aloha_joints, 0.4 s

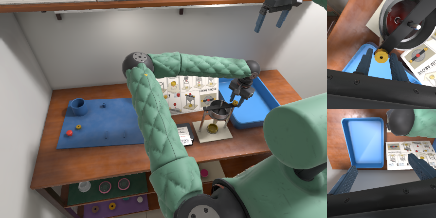R joints 129 65 -93 113 -61 113 -126, 583 -378 600, 0 0 -100, 0 100 0, 110. L joints 99 -1 -97 106 97 -81 30, 520 -294 235, 0 0 -100, 97 26 0, 37. Torso joints 714. Base. Camera 16 380 1004, 59 -30 -75, -41 -91 4
[1.733, -0.015, -1.695, 1.842, 1.688, -1.408, 0.529, 0.34, 2.248, 1.134, -1.618, 1.976, -1.068, 1.965, -2.206, 1.00, 0.714, 0.000, 0.000, 0.000]

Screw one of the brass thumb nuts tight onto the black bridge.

[1.770, -0.021, -1.726, 1.841, 1.718, -1.368, 1.425, 0.34, 2.249, 1.134, -1.618, 1.975, -1.068, 1.965, -2.206, 1.00, 0.713, 0.000, 0.000, 0.000]
